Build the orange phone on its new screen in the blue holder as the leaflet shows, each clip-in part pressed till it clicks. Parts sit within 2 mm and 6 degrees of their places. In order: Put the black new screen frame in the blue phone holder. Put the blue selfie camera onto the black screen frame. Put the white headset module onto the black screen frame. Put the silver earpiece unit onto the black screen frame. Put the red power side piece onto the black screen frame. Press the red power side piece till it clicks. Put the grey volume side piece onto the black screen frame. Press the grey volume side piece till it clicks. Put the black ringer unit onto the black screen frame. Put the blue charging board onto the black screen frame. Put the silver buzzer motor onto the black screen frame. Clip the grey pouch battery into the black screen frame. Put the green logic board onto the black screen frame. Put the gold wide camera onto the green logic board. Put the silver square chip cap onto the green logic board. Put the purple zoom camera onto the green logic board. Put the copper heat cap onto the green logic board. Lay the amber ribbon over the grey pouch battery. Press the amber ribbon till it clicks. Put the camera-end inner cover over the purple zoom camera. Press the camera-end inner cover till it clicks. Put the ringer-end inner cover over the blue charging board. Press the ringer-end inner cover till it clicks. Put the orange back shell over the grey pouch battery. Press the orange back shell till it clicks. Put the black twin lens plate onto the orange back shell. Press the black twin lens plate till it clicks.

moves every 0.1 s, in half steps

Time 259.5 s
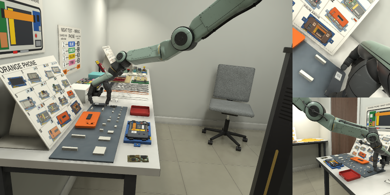C516 R442585523501600500400501492041t519515648i519597650m508553590r486548579e541497491

Rt500505500i500495500
Ri500495500
Rt500505500i500495500
Rt501500500i500495500
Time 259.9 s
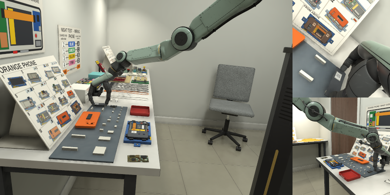C516 R442585523500600500400500492036t519517649i519593650m508553590r486548579e541497491

hold
Rt501501500i501500500
Rt500505500i501496500m500500498r500500499
Rt500509499i501493499m500499496r500500497
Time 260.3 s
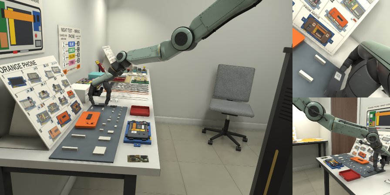C516 R442585523500600500400500492036t519517649i520591650m508553589r486548579e541497491

R502504499t500511499i501491499r500500496
Rm500500496
Rm500500496r500500497
Rm500500496r500500497
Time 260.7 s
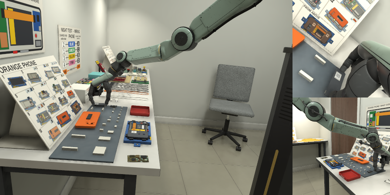C516 R442585523500600500400500492035t519518649i519591650m508552583r487548574e541497491

Rm500500496r500500497
Rm500500496r500501497
R502498499
R502492499m500500497r500501497
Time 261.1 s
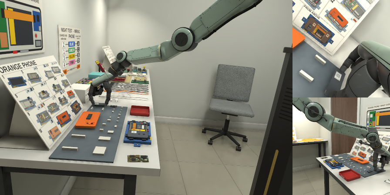C516 R442585523500600500400500492035t519518649i520591650m508552579r486549571e542497491

R506486494
R516480484m500501498r500501497
R528482473
R539486462500502500500
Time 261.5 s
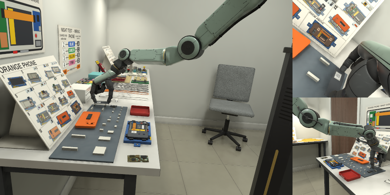C516 R447581519500600500400500492035t519518649i520591650m508553577r486550568e548505486

R543490458m500501499r500501499
R548492450
R556494444499502498500
R563496437
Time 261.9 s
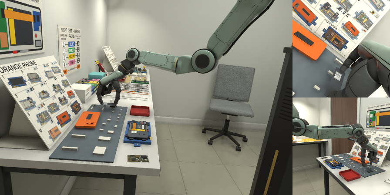C516 R458579507500600500400500494036t519518649i520591650m508554576r486551567e563517476

R567496435500502500500
R567498435
R566500433499502498500
R564500434
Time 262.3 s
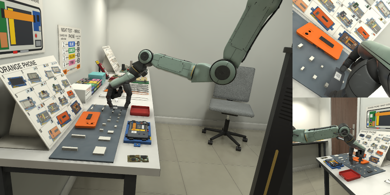C516 R473579493500600501400500496036t519518649i520591650m508554576r486551567e580525466

R566500433499502498500
R566502433
R566504433497502499500
R563506437
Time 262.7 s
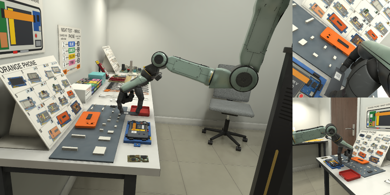C516 R487579478500600500400500498036t519518649i520591650m508554576r486551567e597529457

R559506442499502498500
R547508453499502498500
R533510468499502498500
R518508483
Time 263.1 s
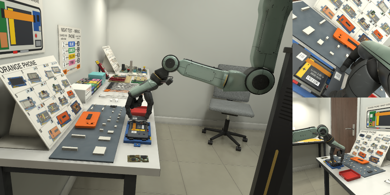C516 R497581469501600500400501499036t519518649i520591650m508554576r486551567e609530453

hold
hold
R498502501498500501500
R501506502491500500500
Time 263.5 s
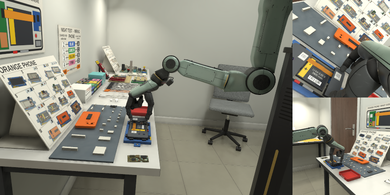C516 R497581468500600499400500499036t519518649i520591650m508554576r486551567e610530453

R502510503487500501500
R499512503491500500500
R499510503
R500508500
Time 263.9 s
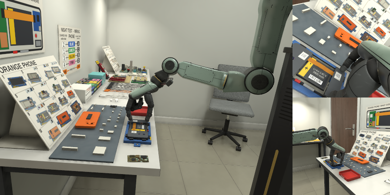C516 R497583469500600493400500499036t519518649i520591650m508554576r486551567e609530453

R500508500t501510499
Rt501507499i501494499m500499503r500499503
Rt500502500i500501500m500500507r500498506
Rt500498500i500505500m500497510r500496509
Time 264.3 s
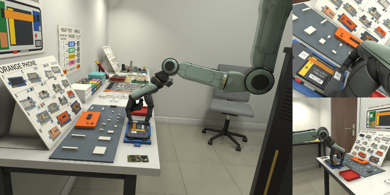C516 R497584469500600493400500499036t519518649i520592650m508553581r486549571e609530453

Rt500497500i500506500m500498509r500497508
Ri499506500m500500507r500500507
Rt500497500i499504500
hold
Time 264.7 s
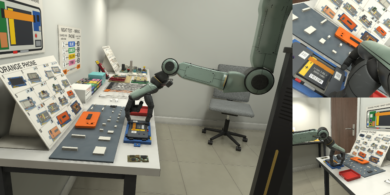C516 R497584469500600493400500499041t519515649i519598650m508552589r486548580e609530453

Ri500499500
R502492499
R503484498t500501500
R521486500504500495500t500501500
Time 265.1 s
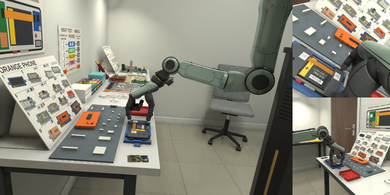C516 R498582469501600494400501499041t519515649i519597650m508553590r486549580e610530453

R538494502507500492500
R547498501509500491500
R544496501509500491500
R525498500
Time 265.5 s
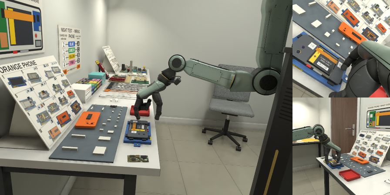C516 R507581469507600500400507500041t520515649i519597650m508553590r486549580e616529451

R507500501
hold
hold
R500504500
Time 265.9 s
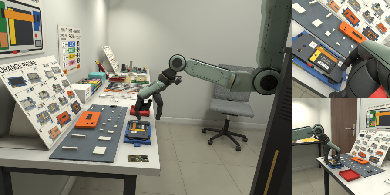C516 R508581469507600500400507500041t520515649i519597650m508553590r486549580e616529451

R500508500
R500510500
R500510500
R500512500
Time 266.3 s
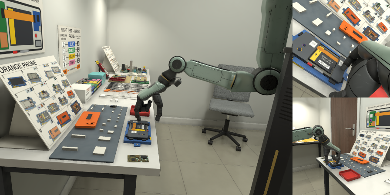C516 R507583469507600500400507499040t520515649i519596650m508553590r486549580e616529451

R503516501
R504518500
R504522500i501502501
R504522500i501503501
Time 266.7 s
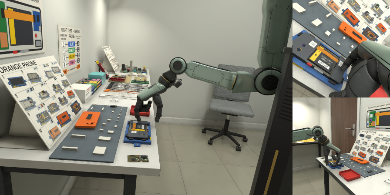C516 R507583469505600500400505500039t519515649i519594649m508553590r486549580e617529451

hold
hold
R504506500i501504501
R502492499i500505501
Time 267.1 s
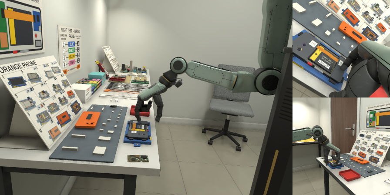C516 R508583469506600500400506500040t519515649i520597650m508553590r486549580e617529451

R500482500
R496476500t500498500i500503500
R478478501t500497500i500501499
R454482500500500500500i500500499
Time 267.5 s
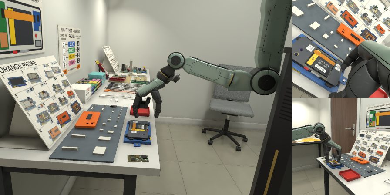C516 R504578469507600500400507500044t520514649i520600650m508553590r486549580e614529452

R427486500501500502500
R409488501
R402488502499500503500
R402490500
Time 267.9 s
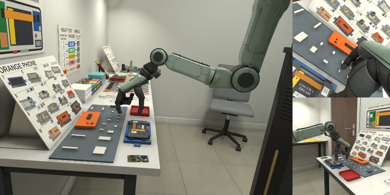C516 R484576470506600500400506500044t520513649i520600650m508553590r486549580e597529456

R402490500500500504500
R402492502501500506500
R402494502
R402494502500500504500
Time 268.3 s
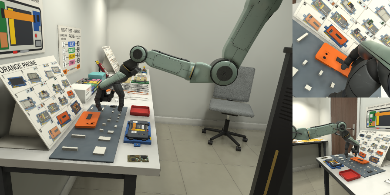C516 R462575470504600500400504499044t520513649i520600650m508553590r486549580e577525459

R404496501498500505500
R410498500500500504500
R429500501501500506500
R450502501
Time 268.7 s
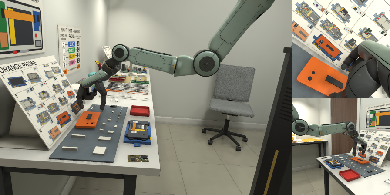C516 R444574470502600500400502499044t520513649i520600650m508553590r486549580e559518462

R478502501
hold
hold
hold
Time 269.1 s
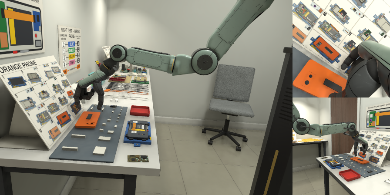C516 R442574470501600500400501499044t520513649i520600650m508553590r486549580e557517462

R498526492501492502500
R497548486500484500500
R499544489
R498526497
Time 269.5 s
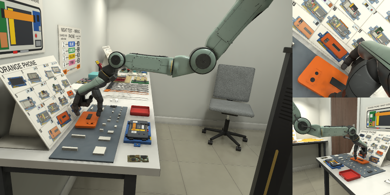C516 R442582468501600500400501492044t520513649i520600650m508553590r486549580e555516462

R502518499499500503500
R502512499
R500508500
hold
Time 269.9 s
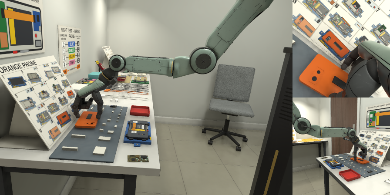C516 R441585468500600500400500492045t519512649i520600650m508553590r486549580e555516462

hold
Rt500502500i500498500
Rt500506500i500494500
Rt500509500
Rt500505500i500495500
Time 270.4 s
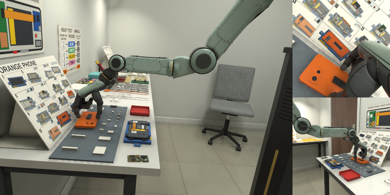C516 R441584468500600500400500492040t519516649i520596650m508553590r486549580e555516462

Rt500504500i500495500
Rt500499500
Ri500500501
Rt501505500i501496500m500500499r500500499
Rt501511499i501490499m500499496r500500496
Rt501515498i502487498
